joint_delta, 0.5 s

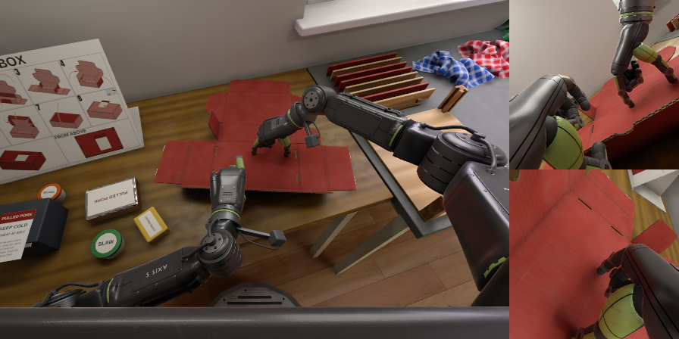R joints 63 23 -81 64 100 -55 -59, 527 -48 816, 1 -1 -100, 5 100 -1, 55, tips 13 0 125, 12 96 125, 6 44 73, -9 40 64, -21 40 58. L joints 9 24 -65 121 -50 -73 71, 401 38 873, 61 -2 -79, -79 2 -61, 28, tips 16 -18 106, 16 -77 108, 6 -44 74, -10 -41 66, -21 -39 60. Torso joints 452. Base. Head 0 57. Camera 89 0 1408, 54 0 -84, 0 -100 0

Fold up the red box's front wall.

R494493491488495496496499t502500500i503499501m500500500r500500500l500500500 L553479540507638464429501t501501500i500500500m500500500r500500500l500500500 B500500500
